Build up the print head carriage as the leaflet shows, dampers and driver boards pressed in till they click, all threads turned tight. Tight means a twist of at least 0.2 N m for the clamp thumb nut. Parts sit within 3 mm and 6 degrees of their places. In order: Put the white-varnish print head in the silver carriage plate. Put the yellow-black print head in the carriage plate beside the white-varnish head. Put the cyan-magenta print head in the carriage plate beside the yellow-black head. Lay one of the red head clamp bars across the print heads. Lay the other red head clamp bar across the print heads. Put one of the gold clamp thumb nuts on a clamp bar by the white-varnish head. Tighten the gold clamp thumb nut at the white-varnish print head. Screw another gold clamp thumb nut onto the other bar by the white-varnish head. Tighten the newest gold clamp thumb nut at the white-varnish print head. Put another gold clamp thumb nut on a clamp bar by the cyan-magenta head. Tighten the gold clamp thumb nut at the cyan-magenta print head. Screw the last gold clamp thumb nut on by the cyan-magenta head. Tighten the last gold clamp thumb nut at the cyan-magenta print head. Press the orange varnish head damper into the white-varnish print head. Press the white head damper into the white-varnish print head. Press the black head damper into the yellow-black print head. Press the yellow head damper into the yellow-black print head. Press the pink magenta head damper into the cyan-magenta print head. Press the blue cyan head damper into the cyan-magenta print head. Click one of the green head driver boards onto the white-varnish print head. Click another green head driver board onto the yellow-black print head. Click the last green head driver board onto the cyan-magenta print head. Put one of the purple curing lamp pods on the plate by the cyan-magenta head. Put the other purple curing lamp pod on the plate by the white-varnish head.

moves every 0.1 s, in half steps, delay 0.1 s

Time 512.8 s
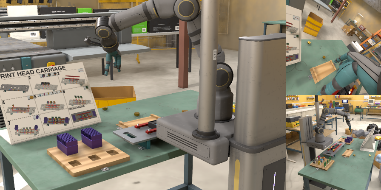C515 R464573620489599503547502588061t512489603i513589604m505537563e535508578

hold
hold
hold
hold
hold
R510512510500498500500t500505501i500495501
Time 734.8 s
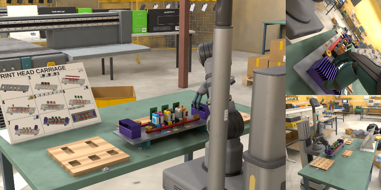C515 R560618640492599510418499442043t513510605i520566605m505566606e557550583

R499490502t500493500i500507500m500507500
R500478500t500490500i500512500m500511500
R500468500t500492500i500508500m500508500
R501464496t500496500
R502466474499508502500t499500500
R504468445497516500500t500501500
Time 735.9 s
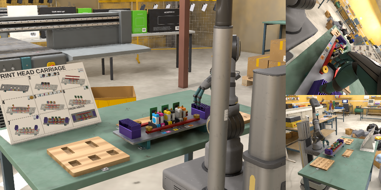C515 R561607624494599510409499459062t513502605i520577605m505576606e569542559

R500442490494550501500
R495442549494548501500
R494450584494542501500
R492464587496532502500
R492476574497522500500
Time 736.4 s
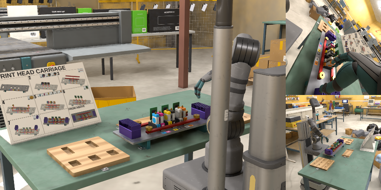C515 R561598621496600508400497491062t513502605i520577605m505576606e576542546

R494486548500514500500
R498494526
hold
hold
hold
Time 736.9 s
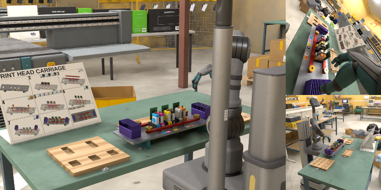C515 R560595630497600507400497501062t513502605i520577605m505576606e572542554

hold
hold
hold
hold
hold
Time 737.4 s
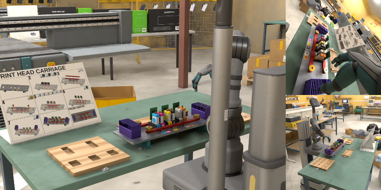C515 R560595630497600508400497501062t513502605i520577605m505576606e572542554

hold
hold
hold
hold
hold
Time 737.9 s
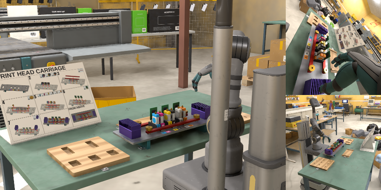C515 R560595630497600508400497501062t513502605i520577605m505576606e572542554

done
